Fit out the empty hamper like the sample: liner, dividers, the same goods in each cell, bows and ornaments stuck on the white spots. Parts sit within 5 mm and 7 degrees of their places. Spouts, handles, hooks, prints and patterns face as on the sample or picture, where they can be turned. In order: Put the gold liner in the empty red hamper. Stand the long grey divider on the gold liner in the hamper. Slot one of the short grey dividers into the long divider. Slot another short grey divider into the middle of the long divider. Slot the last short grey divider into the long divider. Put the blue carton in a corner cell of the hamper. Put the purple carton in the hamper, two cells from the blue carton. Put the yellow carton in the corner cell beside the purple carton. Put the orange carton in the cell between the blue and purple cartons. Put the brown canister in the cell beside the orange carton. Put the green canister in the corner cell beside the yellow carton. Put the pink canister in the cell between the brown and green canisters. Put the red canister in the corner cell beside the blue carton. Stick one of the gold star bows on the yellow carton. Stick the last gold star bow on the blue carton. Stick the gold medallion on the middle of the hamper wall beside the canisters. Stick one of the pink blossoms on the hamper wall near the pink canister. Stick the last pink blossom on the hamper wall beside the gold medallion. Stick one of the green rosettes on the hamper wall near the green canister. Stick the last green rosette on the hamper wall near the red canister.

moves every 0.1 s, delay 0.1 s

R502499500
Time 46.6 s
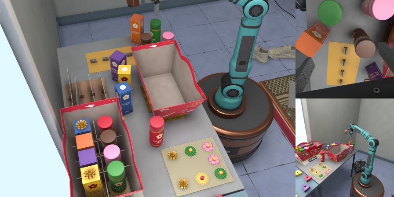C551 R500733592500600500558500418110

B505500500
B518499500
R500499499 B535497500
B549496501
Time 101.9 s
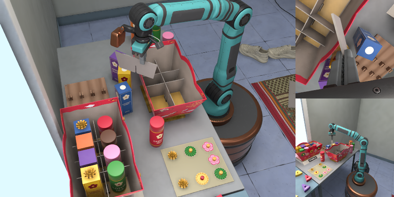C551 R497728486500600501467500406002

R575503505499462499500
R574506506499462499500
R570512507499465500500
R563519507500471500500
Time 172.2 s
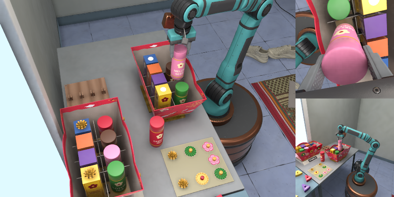C551 R532731497500600500404500473062

R502558501
R501561501
R501561501
R501561501
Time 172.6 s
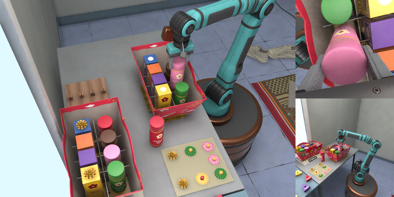C551 R532750497501600500404500473062

R501557501
R501546501
R501534501
R501520501
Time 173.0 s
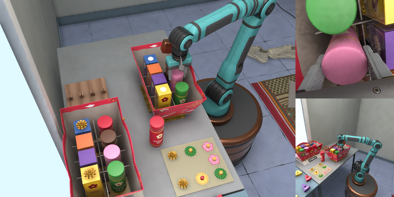C551 R532767498500600500404500473062

R501511501500500501510
hold
hold
hold
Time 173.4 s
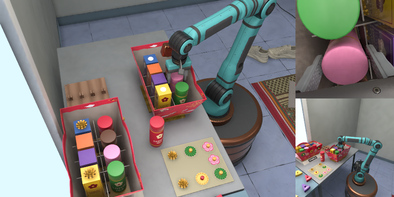C551 R532770498500600500404500473072

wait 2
R501490500
R501480500
R500463498
R498453494
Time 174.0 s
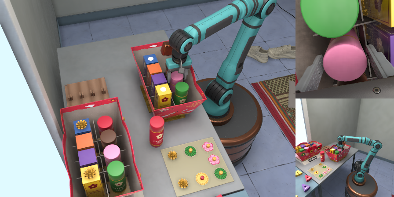C551 R532765498500600500404500473072

R493453479
R487462463500499499500
R481476446500495499500
R478488435500490499507
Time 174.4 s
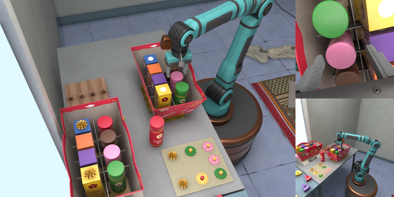C551 R529752489500600500404500472072

R476496430500485500500
R475500428500482500500
R474500428499480500500
R473500427499479500500
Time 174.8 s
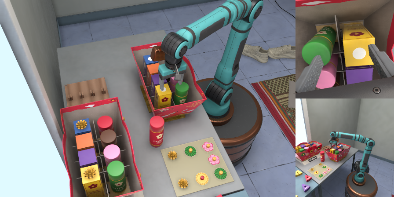C551 R520751466500600501410500456079

R473499428499479500500
R473499428500480500500
R473502432500485500500
R476508438499490501500
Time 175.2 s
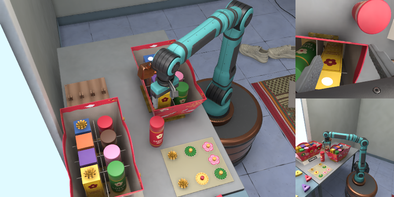C551 R511751444500600501422501438079

R482514455499495501500
R490518473
R496514489
hold
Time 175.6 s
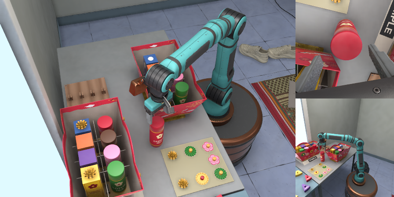C551 R507756432500600501425500434079

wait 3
R500499501
hold
hold
R499498502
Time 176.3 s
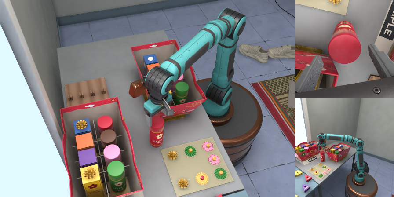C551 R506757431500600500425500434079

hold
hold
R500499501
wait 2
R501505501
R501512501
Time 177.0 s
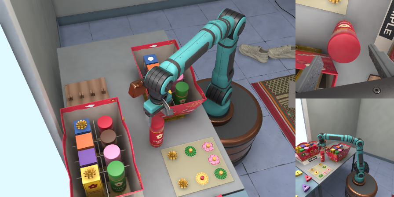C551 R506757432500600500425500434079

R501525501
R500534501
R500534501
R500527502
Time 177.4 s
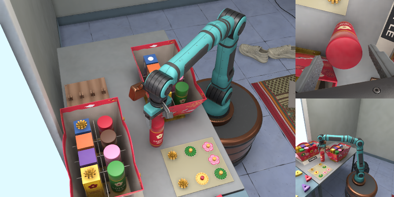C551 R506765432500600500425500434079

R501516502
hold
hold
R500499501500500500460
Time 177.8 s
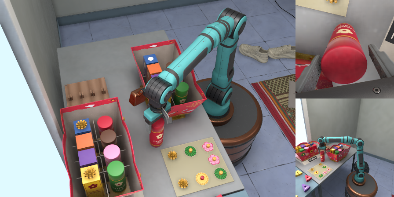C551 R506771432500600500425500434079

R500498501500500500460
R500498501500500500460
R500498501500500500490
R501498501500500500490
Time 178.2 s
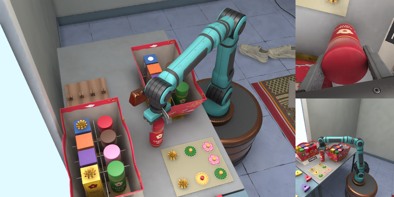C551 R506771432500600500425500434062

R501498501500500500490
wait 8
R500490501
R500480501
R500462501
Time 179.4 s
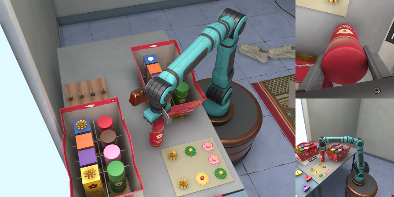C551 R506769432500600500425500434062

R501447501
R501434501
R501427501
R500425501
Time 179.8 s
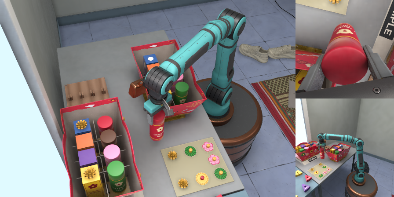C551 R506751432500600500425500434062

R500425502
R501426504
R502429508
R503439521
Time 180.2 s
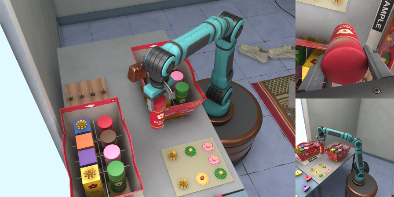C551 R506728432500600500425500434062

R505451537
R507466554
R509479566
R510491572500501500500
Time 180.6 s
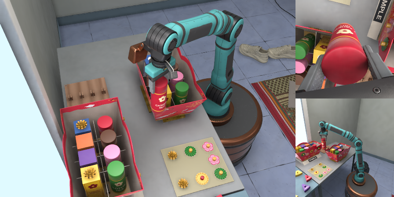C551 R508716445500600500425500434062

R510497574500503500500
R510501574500504500500
R511502574501505500500
R512503574501505500500
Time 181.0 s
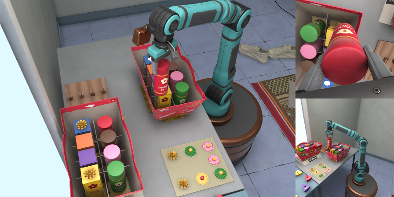C551 R511716468500600500423500437062

R512503574501506501500
R512504574500506501500
R512504574500506501500
R513504574500505500500
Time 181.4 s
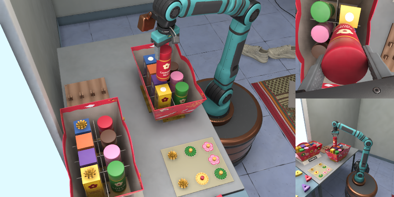C551 R515718491500600500419500442062

R513503573501505500500
R514503573501505500500
R514504572501505500500
R513505570501505500500
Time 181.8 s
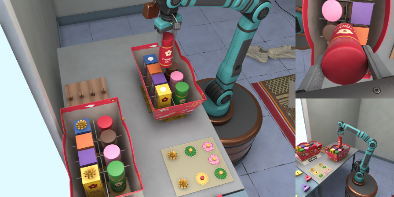C551 R519719514500600500416500446062

R512506565
R509508550501503501500
R506509533
R504507516
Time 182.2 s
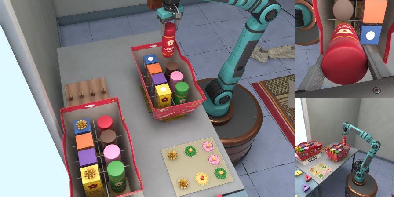C551 R522722531500600500414500450062

R502503507500500500500
hold
hold
hold
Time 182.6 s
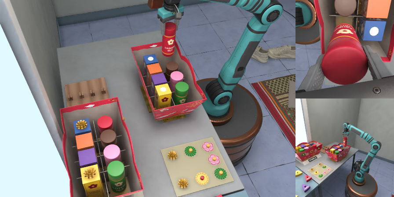C551 R522723533500600500414500450062

hold
R501499500
hold
R501500499
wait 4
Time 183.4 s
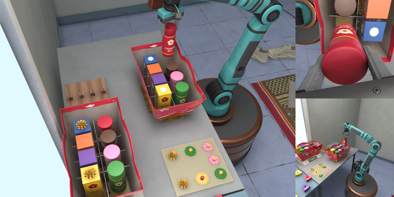C551 R522724533500600500414500450062

R501505501
R502514501500501500500
R502529501
R502542501
R501553501
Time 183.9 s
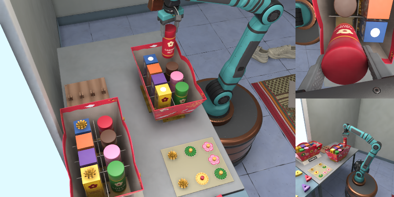C551 R523729533500600500413500450062

R501559500
R501561500
R502561499
R502560499
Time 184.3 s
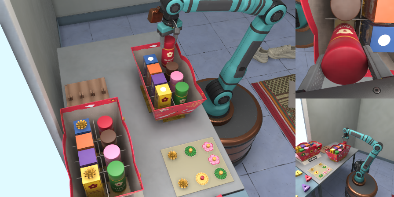C551 R522748533500600500413500450062

R502557498
R502546498
R502534499
R501520500
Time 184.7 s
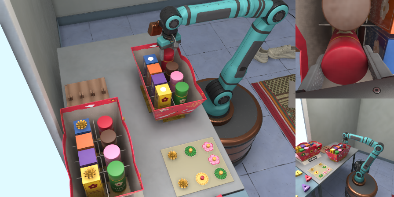C551 R523765532500600500413500450062

R501511501500500500510
hold
hold
hold
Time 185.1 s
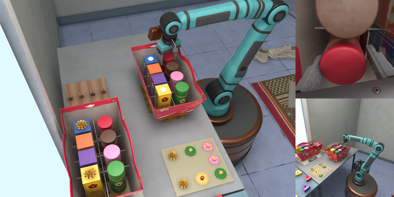C551 R523770532500600500413500450072

hold
R501499500
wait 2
R501492501
R501482501
R501467499
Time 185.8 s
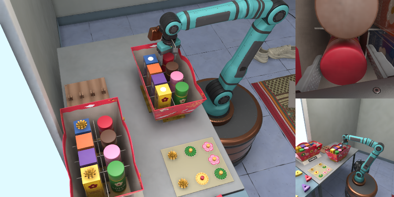C551 R523769532500600500413500450072

R501455495
R503452482500499500500
R504454466500496501500
R504463450498490503500
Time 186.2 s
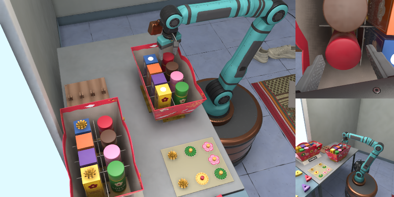C551 R523756529500600500413500450072

R503470438495484506500
R503477431492479511500
R503480427489476516500
R503481426487475521500
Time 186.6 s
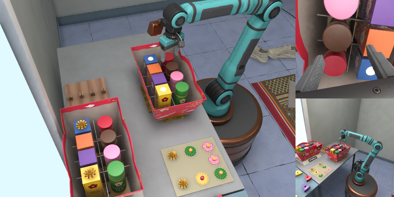C551 R523747510493600496423492437072

R502481425487475523500
R501481425488475524500
R501481424490475525500
R502480425493476523500
